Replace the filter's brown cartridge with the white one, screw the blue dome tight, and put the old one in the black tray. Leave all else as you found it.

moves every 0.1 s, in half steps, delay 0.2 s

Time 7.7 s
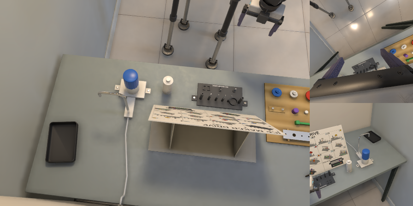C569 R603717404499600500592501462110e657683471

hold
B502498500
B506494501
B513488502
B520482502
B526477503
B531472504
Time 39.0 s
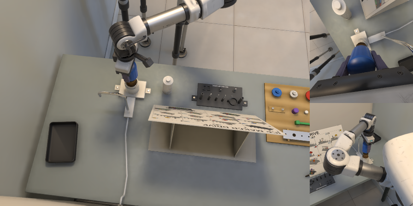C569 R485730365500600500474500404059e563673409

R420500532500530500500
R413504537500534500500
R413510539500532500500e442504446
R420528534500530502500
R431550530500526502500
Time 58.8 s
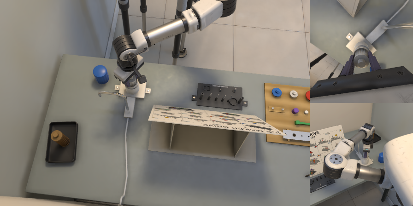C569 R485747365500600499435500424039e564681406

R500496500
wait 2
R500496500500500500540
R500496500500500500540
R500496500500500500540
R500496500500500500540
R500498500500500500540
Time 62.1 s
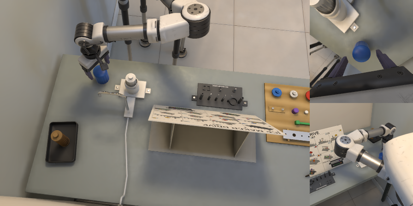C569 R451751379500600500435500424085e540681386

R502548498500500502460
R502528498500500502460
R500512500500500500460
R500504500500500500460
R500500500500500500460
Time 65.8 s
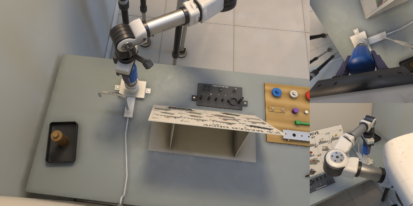C569 R485734365500600500474500404059e563676408

R500542500
R500534500
R500522500
R500516500
R500514500
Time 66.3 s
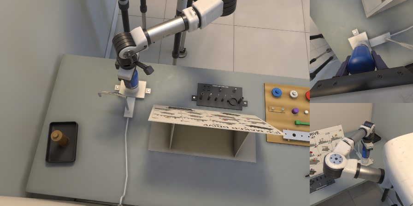C569 R485744365500600500474500404059e564680407

R500508500
hold
hold
R500504498500522500500
R500504498500548500500
R500504498500576500500
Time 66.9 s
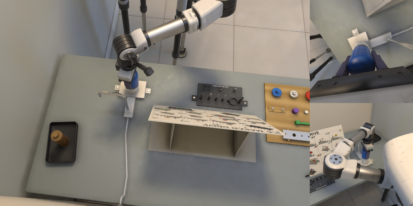C569 R485746365500600500474500404059e564681407

R500504498500596498500e503528494
R500504498500606498500
R500504498502608498500
R500504500500610498500
R500504500500610498500
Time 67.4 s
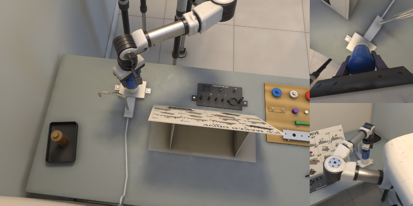C569 R485746365499600500417499445059e565686406

R500504500501610496500
R500504500501608496500
R500504500501608496500
R500504500501610496500e495520491
R500504500501610496500
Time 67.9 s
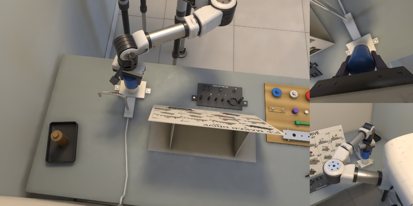C569 R484746365498600500409499541059e565691405

R500504500499610496500
R500504500499608496500
R500504500499608496500
R500502500499610496500
R500502500499610496500
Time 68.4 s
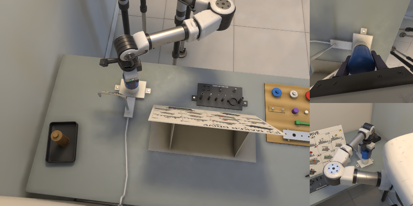C569 R484746365498600501486499599059e565696404

R500502500498610498500e497514495
R500502500496610497500
R500502500496610497500
R500502500496608497500e500476502
R500502500498608498500
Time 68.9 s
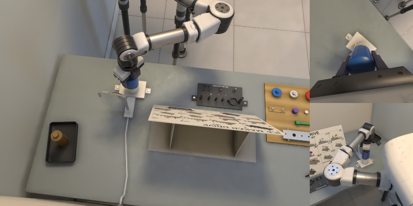C569 R484746365499600501577500564059e565700404

R500502500498608500500
R500502500498610500500
R500502500498606500500
R500502500498586500500
R500502500498562500500
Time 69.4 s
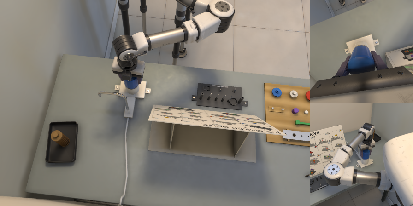C569 R485746365500600501595501469059e565699404

R500502500498534500500
hold
hold
R500502500498500500511
hold
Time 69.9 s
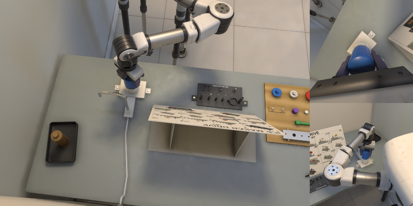C569 R485746365500600501570501429059e565700403

hold
hold
hold
hold
R500500500500496500500
R500500500500478500500
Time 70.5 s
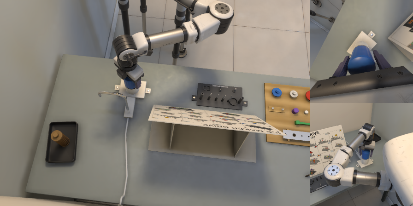C569 R485747365500600500570500429070e565700404

R500500498500452500500
R500500498498424500500
R500498500498402502500
R500498500500392502500
R500500500500390502500
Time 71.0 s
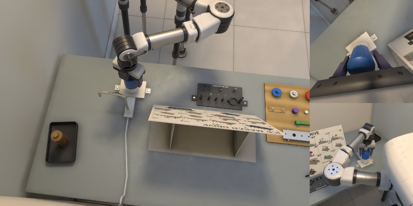C569 R485747365500600500590500456070e565699404

R498500500500390500500
R500500500500390500500
R500500500500388500500
R500500500498388502500e501488504
R500500500498390502500
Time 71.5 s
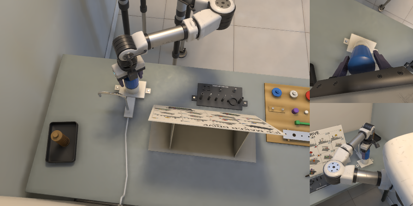C569 R485746365500600500584500554070e565694404

R500500500500390502500
R500498500500390500500
R500500500500390500500
R500500500498390502500e499484504
R500500500498390502500
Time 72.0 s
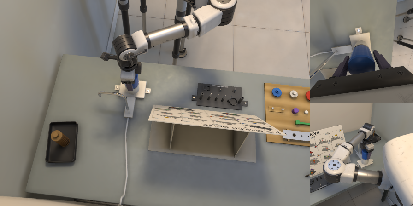C569 R485746365500600500496500600070e565689405

R500500500500390500500
R500500500500390500500
R500500500498390502500
R500498500498388502500e497484504
R500498500500388500500
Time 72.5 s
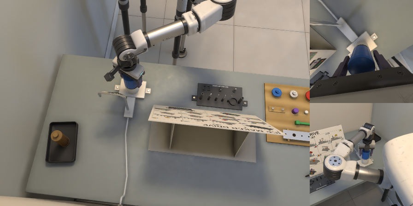C569 R485746365500600500412500548070e564683406

R500500500500394500500
R500500500500414502500
R500500500500436502460
R500500500500462500460
R500500500500482500460
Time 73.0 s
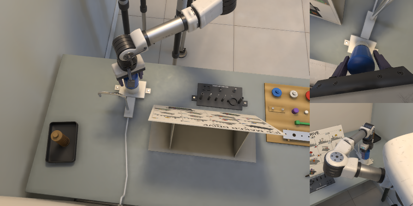C569 R485746365500600500411500455070e563678407

hold
hold
R500500500500500500460
R500500500500500500490
R500500500500500500490
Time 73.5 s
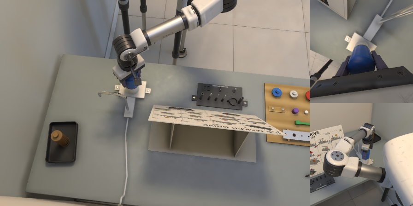C569 R485746365499600500421500439059e563676408

R500500500500500500490
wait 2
R500500500500522500500
R500500500500546498500
R500500500500572498500
R500500500500592498500
R500500500500600498500
R500500500500602498500
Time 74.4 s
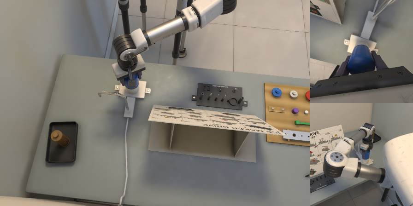C569 R485746365499600500406499467059e564679407

R500500500500602498500
R500500500500602498500
R500500500500602498500
R500500500500602498500
R500500500500602498500
